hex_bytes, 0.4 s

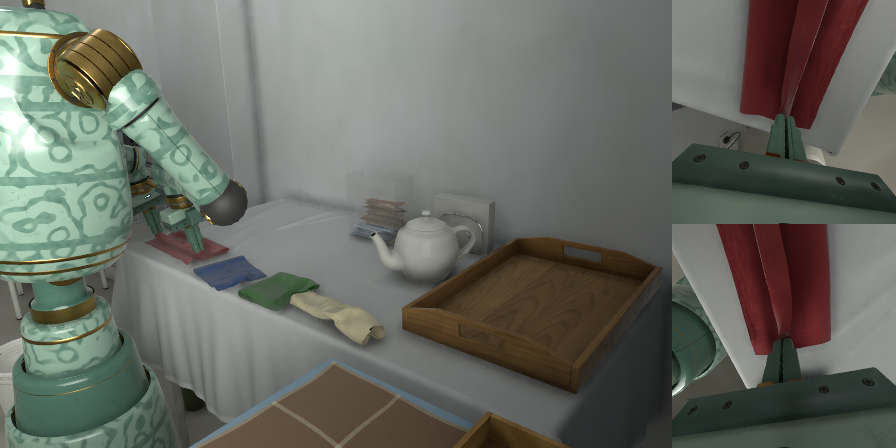R -370 462 1272, 13 98 15, 68 -20 71, 2. L -525 462 1434, 15 98 16, -67 21 -71, 2. Base. Camera 495, -1 31 95, 100 5 0

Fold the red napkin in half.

7F67E7801820802800FFF7FE80383976E8167FBFFF800800800
